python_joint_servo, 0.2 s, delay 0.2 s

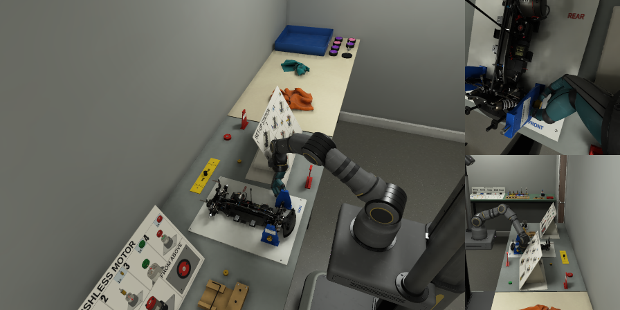R joints 10 58 -28 83 -138 -80 157, 401 -105 46, -66 64 -39, 50 -1 -87, 11, tips 13 23 104, 14 55 105, 6 37 61. Torso joints 582. Base. Camera 230 706 1066, 32 -66 -68, -92 -38 -6
arm.servo_j([0.176, 1.016, -0.495, 1.448, -2.406, -1.401, 2.746])
arm.gripper.move(0.011)
arm.move_thumb(0.013, 0.023, 0.104)
arm.move_index(0.014, 0.055, 0.105)
arm.move_middle(0.006, 0.037, 0.061)
torso.move(0.582)
base.move(0.000, 0.000, 0.000)

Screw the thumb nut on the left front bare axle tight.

arm.servo_j([0.176, 1.017, -0.494, 1.453, -2.406, -1.401, 2.739])
arm.gripper.move(0.019)
arm.move_thumb(0.013, 0.017, 0.105)
arm.move_index(0.013, 0.062, 0.105)
